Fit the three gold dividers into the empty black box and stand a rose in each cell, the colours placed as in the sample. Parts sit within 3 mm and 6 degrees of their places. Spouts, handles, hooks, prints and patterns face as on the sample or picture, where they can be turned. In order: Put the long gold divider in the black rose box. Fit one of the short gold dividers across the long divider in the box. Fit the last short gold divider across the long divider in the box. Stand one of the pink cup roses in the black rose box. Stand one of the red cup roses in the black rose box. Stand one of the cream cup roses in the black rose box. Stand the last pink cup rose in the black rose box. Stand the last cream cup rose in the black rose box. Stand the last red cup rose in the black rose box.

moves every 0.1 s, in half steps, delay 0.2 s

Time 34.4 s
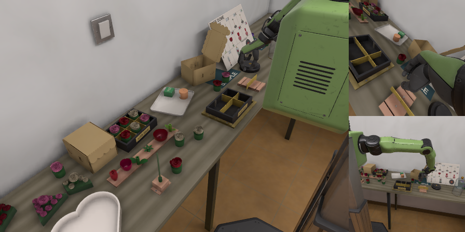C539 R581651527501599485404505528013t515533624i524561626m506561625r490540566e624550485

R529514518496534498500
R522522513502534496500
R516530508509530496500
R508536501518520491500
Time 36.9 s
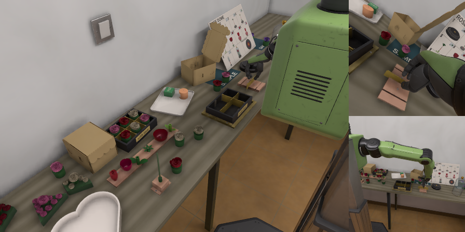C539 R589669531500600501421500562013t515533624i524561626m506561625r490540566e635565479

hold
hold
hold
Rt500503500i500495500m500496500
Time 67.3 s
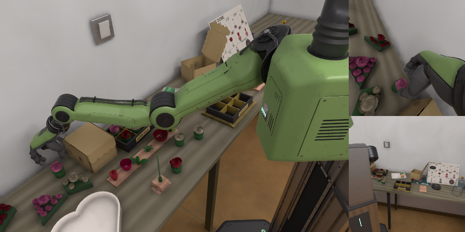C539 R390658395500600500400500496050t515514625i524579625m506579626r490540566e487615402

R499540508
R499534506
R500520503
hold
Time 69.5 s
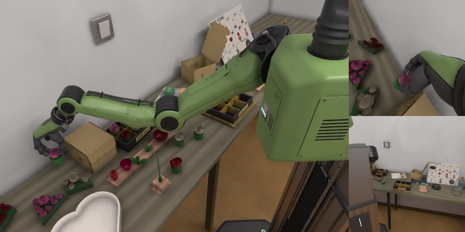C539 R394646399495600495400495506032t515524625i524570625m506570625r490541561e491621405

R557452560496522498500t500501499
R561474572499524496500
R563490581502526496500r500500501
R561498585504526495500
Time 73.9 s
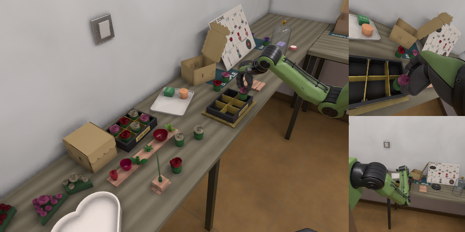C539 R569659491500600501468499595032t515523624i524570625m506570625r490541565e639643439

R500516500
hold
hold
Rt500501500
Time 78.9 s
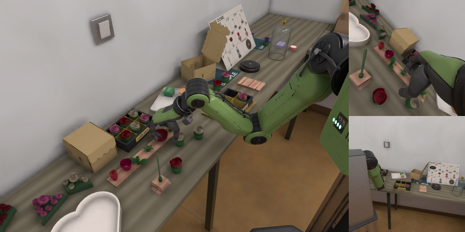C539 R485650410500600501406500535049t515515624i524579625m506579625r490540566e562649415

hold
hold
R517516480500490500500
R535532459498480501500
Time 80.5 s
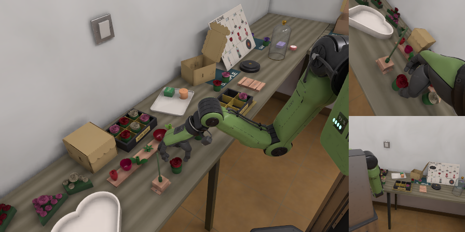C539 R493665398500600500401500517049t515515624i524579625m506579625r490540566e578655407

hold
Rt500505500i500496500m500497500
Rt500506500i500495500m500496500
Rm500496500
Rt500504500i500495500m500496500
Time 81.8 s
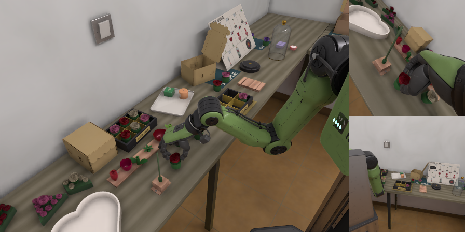C539 R492660402499600499404500526033t515524624i524572625m506573625r490540562e575654411

R485450564503532500500t500503500r500501498
R486452565504530502500t500502500r500501499
R489456563505528504500i500498500r500500501
R492464553504524502500t500501500
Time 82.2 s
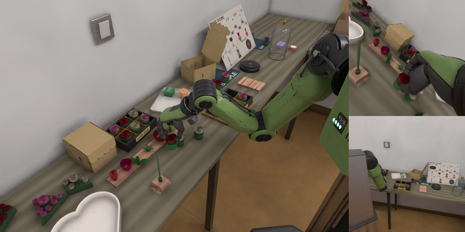C539 R489649416498600501412498548030t515526624i524570625m506571625r490541560e565648422

R494472539501520502500r500500502
R496484521r500500502
Rr500500502
R501498502502500499500t500501500r500499502
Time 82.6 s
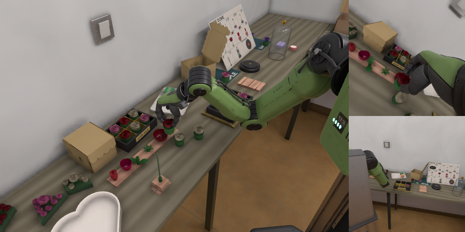C539 R487643424497600503420496560030t515525624i524569625m506571625r490541562e561643428

hold
Rr500500501
Rr500500501 B500500499
B497500491
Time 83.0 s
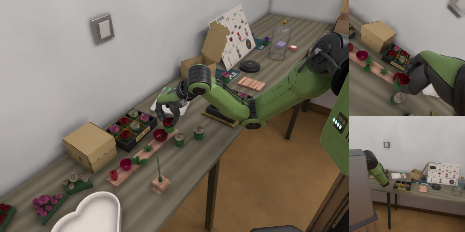C539 R487642424497600503420496560031t515524625i524569625m506571625r490540564e561643429

B492500477
R504500502 B486500461
B481501448
R504498502500500503500 B478501438
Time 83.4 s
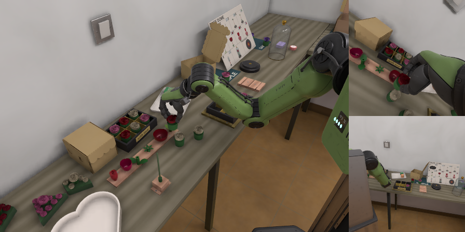C539 R495643433498600504424496565031t515524625i524569625m506571625r490540564e569643432

B476501434
B476502432
B476502433
B478501441
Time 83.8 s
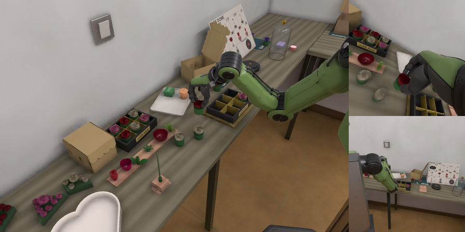C539 R524643455498600504439495579031t515524625i524569625m506571625r490540564e597643440

B482501453
B487501464
R496500498 B493500479
hold
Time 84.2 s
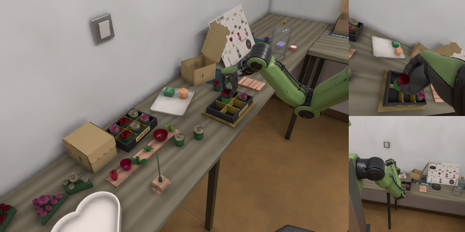C539 R549642467498600505451495587031t515524625i524569625m506571625r490540564e618643441

R496502501
hold
hold
R502498499
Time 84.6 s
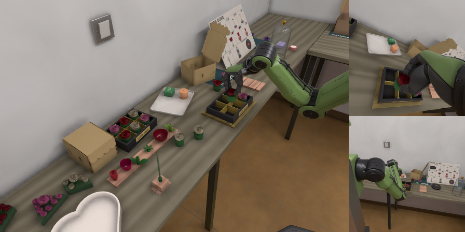C539 R550643468498600504452495588031t515524625i524569625m506571625r490540564e619643441

hold
hold
R499518498499500498500
R502538499499498498500
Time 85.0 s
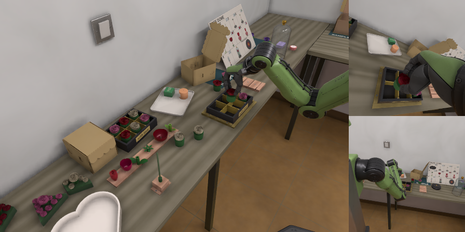C539 R550643468498600504452495588031t515524625i524569625m506571625r490540564e619643441

R502554499496498498500
R500562500496498498500
R499564498496498498500
R499558498497498500500
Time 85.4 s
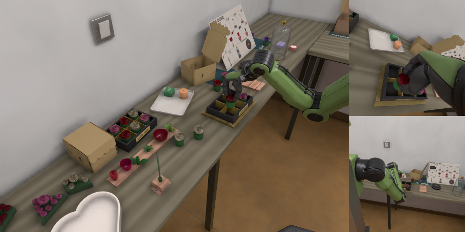C539 R550653468500600502451498587031t515524625i524569625m506571625r490540564e624646438

R500546500497498500500
R500534500
R500518500
hold
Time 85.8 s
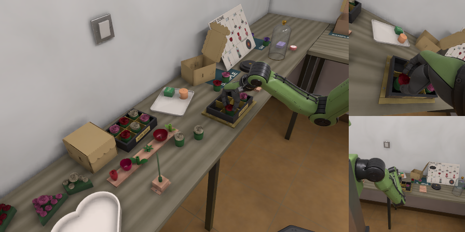C539 R550664468500600500450501586031t515524625i524569625m506571625r490540564e628648435

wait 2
Rt500501500i500501500r500500501
Rt500496500i500504500m500503500
Rt500492500i500508500m500507500r500500501
Rt500491500i500508500m500508500r500500501
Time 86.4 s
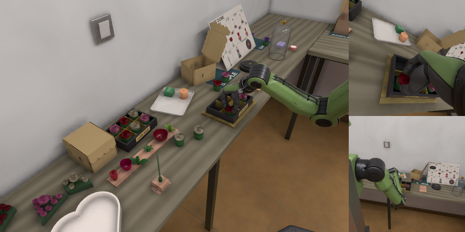C539 R550665468500600500450501586033t515523625i524571626m506571625r490540565e629648435

hold
hold
hold
hold
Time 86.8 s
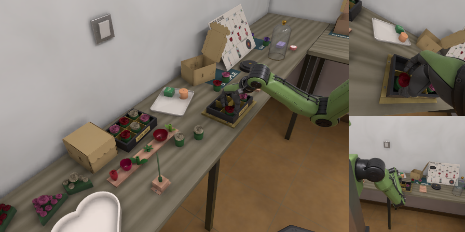C539 R550665468500600500450501586049t515515625i524578625m506579625r490540566e629648435

R498488497503496500500
R495464494506490498500
R481456484506482498500
R460468470503474498500
R443482457500468500500
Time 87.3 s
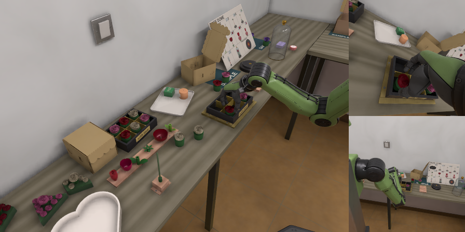C539 R549660467501600502445498584049t515514625i524578625m506579625r490540566e626648435

R436492451498466501500
R432500449497468500500
R431504447496468501500
R430504443497468502500
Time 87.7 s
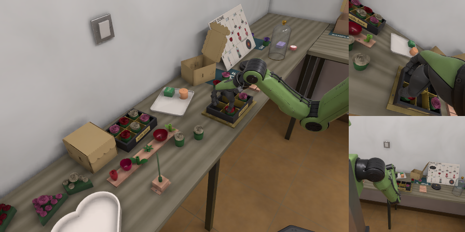C539 R537656458501600503427499568049t515514625i524578625m506579625r490540566e613649426

R431504441498468501500
R437502445498470501500
R445502449498474501500
R461502464498482501500
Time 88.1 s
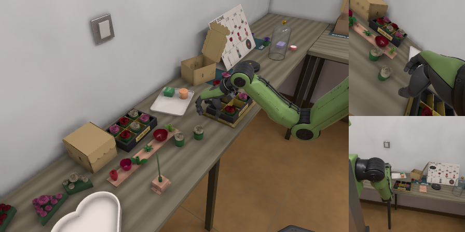C539 R522657446500600501412500548049t515514625i524578625m506579625r490540566e601648416

R482500483
hold
hold
hold
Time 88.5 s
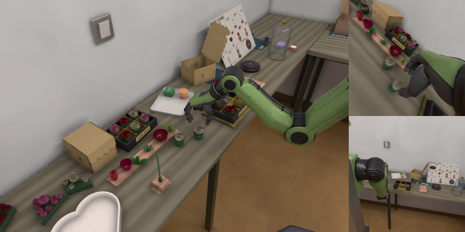C539 R515657440500600500408500539049t515514625i524578625m506579625r490540566e597647412

R500520497500498500500
R499538496
R500542497
R500536500
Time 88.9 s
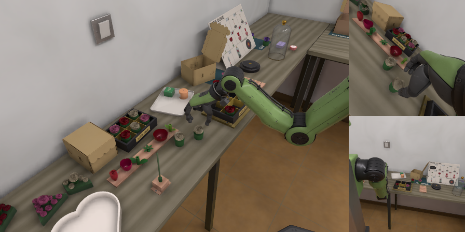C539 R515661439500600500408500538049t515514625i524578625m506579625r490540566e599648411

R500522500
hold
hold
hold
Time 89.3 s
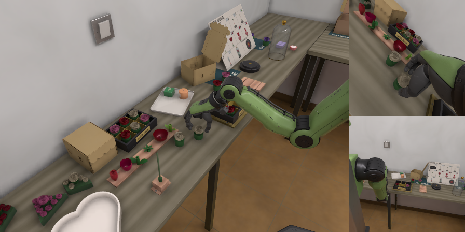C539 R515667439500600500407500538049t515514625i524578625m506579625r490540566e601649410

Rt500507500i500495500m500495500
hold
Ri500495500m500495500
Ri500499500m500499500
Rt500506498i499497499m500497499r500500499
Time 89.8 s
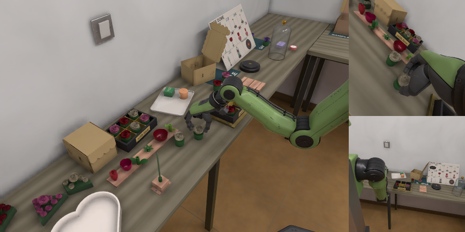C539 R515667439500600500407500538039t515520625i524574626m506575625r490540566e601649410

Rt501507498i499496499r500500497
R504490505498504501500
R511472514497514502500t500503500m500498500r500500497
R523462530495522504500r500500497
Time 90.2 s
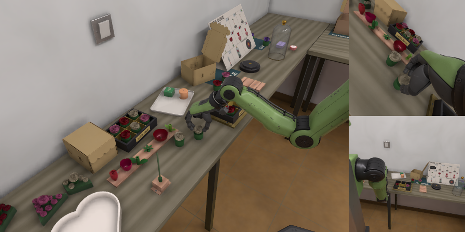C539 R515666439499600500408500539032t515525623i523571625m506573625r490540564e601649411

R536464548497530502500
R545472561497534500500t500503500i500498500m500498500r500501498
R548478564497536500500
R549478563500534500500t500501500m500499500
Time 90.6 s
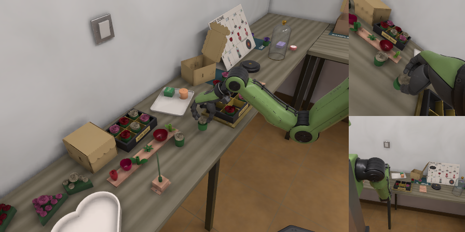C539 R523658449497600497418500558031t515525624i523571625m506572625r490541561e604649419

R551474562501534502500r500500501
R553466561503534500500
R557460560503534500500t500501500i500499500r500500502
R562460556506534501500t500501500r500500502
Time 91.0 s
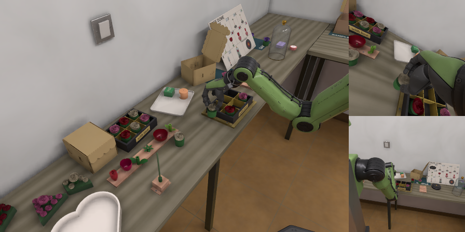C539 R533652462496600498436498577031t515525624i523570625m506571625r490541561e611647431

R571470552506534498500r500499502
R576482548506534495500t500501500r500499502
R577494543505534494500
R568510534502532493500
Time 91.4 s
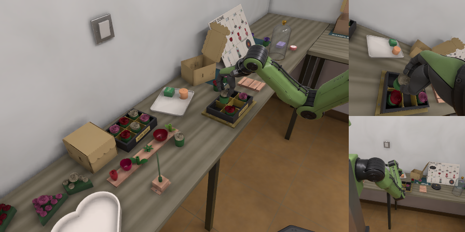C539 R548646474497600504459495591032t515524624i523570625m506571625r490540563e620642443

R547524523496530495500r500500501
R525524514496522498500
R509514506
R503502500
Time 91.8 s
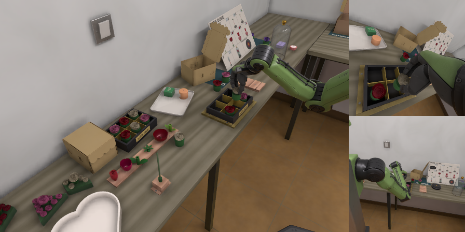C539 R559650479500600503479497598032t515524625i523570625m506571625r490540564e628641447

hold
hold
hold
R497520500499500498500
R497538500497498500500
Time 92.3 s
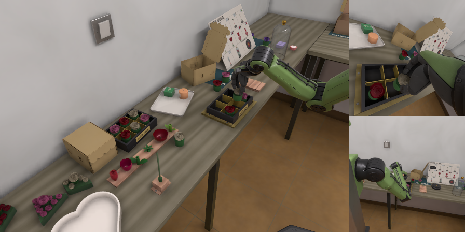C539 R560650479500600503480497598032t515524625i523570625m506571625r490540565e628641447

R500550500497498500500
R500552500497496500500
R500544500498496501500
R500532500
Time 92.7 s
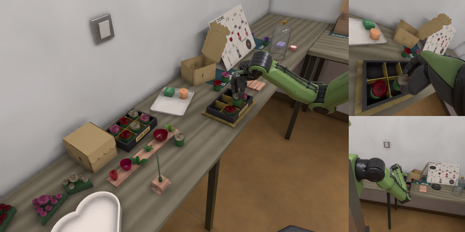C539 R559659479501600501478500598032t515524625i523570625m506571625r490540565e632643444

R500518500
R499506498500500500500
hold
hold
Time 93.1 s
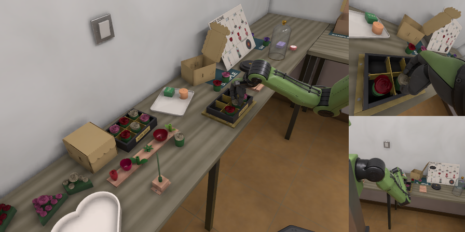C539 R559665480500600500477500597032t515524625i523570625m506571625r490540565e633644443

Rt500501500
Rt500499500i500502500m500502500r500500501
Rt500494500i500506500m500505500
Rt500492500i500508500m500507500r500500501
Rt500492500m500506500
Rt500496500
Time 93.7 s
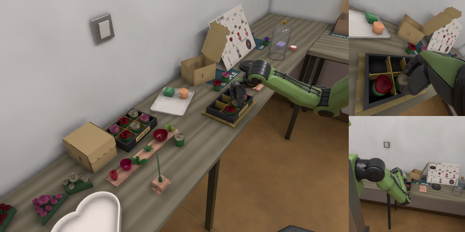C539 R559665479500600500476500597039t515520625i523574625m506574625r490540565e633644443

hold
hold
R500496500
R501476504501506502500
R501456514501512502500
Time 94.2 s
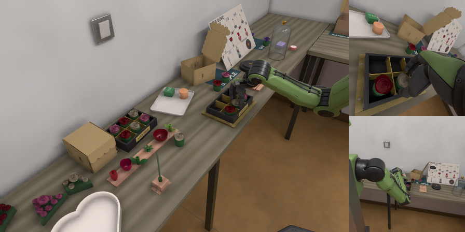C539 R559664479500600500477500597049t515515625i523579625m506579625r490540566e633644443

R496458545503520500500
R494472579504526499500
R496490595504526499500
R500500600503526500500
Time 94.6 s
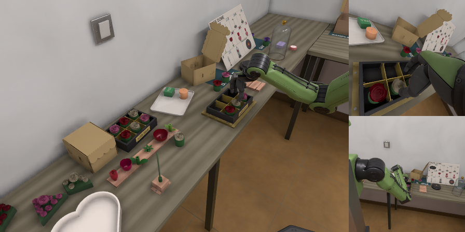C539 R559657486499600502488498599049t515515625i523579625m506579625r490540566e628639449

R504504599503524500500
R509504598504524502500
R514506599502524503500
R519504598502524503500
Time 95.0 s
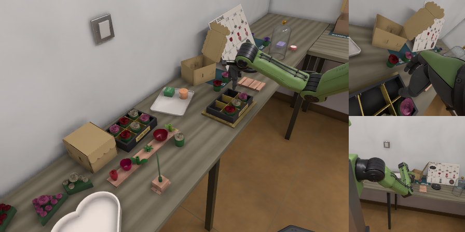C539 R559657508500600503507497600049t515515625i523579625m506579625r490540566e622632456

R521504599502522506500
R522502596503522508500
R516500585502518509500
R509498568500514510500
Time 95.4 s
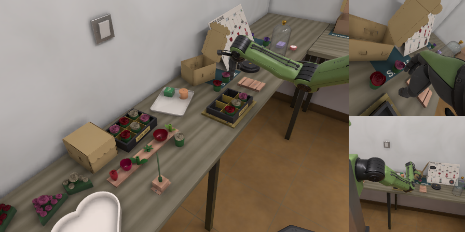C539 R562658530497600504525497597049t515515625i523579625m506579625r490540566e617624462

R503498538
R501500512
hold
hold
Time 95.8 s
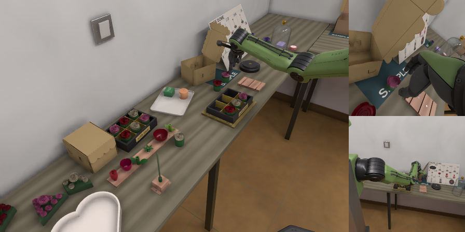C539 R563658542492600503533499594049t515515625i523579625m506579625r490540566e613618465

R488518501502494503500
R478538504502490506500
R476544505501488504500
R479534506500490503500
